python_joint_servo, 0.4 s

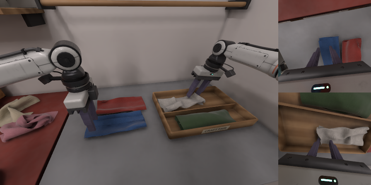R joints 99 31 -106 44 111 -82 2, 642 -301 30, 8 16 -98, -17 98 14, 41. L joints 96 43 -84 108 97 -98 -15, 427 178 62, -1 0 -100, 99 15 -1, 41. Torso joints 207. Base. Camera 157 0 410, 80 0 -60, 0 -100 0
right.servo_j([1.731, 0.544, -1.844, 0.775, 1.942, -1.424, 0.032])
right.gripper.move(0.041)
left.servo_j([1.671, 0.755, -1.470, 1.889, 1.698, -1.713, -0.269])
left.gripper.move(0.041)
torso.move(0.207)
base.move(0.000, 0.000, 0.000)

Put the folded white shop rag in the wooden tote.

right.servo_j([1.731, 0.544, -1.843, 0.775, 1.942, -1.424, 0.032])
right.gripper.move(0.027)
